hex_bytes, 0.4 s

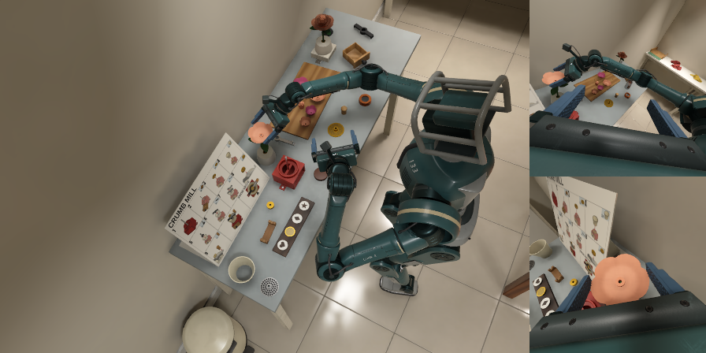R -227 1430 905, -71 61 -35, -45 -1 89, 95. L 40 1196 708, -3 37 93, 99 -12 9, 110. Base. Camera 1635, -13 89 44, 99 15 0

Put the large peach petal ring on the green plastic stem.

7E37F681E8008008002D4800800800800800800000800800800
